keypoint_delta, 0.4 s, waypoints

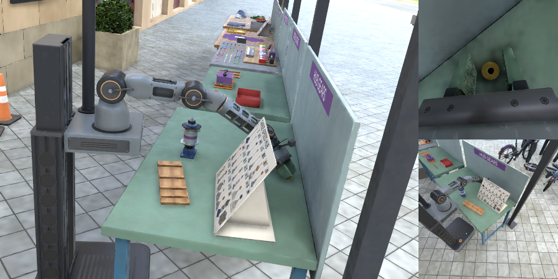R 412 741 1566, 62 64 -46, -59 -1 -81, 40. Base. Camera 1617, 4 37 93, 99 -11 0

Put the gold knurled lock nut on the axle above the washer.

R499499500477500468523501532 B500500500
